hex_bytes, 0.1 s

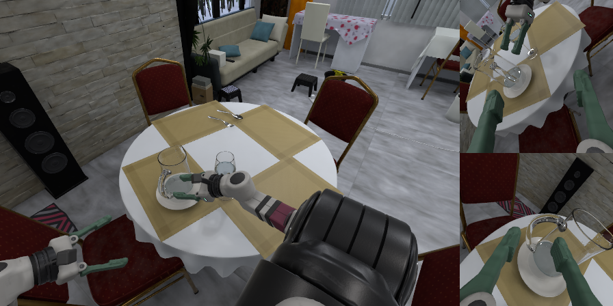R -153 577 477, -88 37 29, 22 -22 95, 46. L -286 542 276, 65 44 62, 52 35 -78, 100. Camera 773, 0 67 74, 100 0 0

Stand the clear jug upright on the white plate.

done
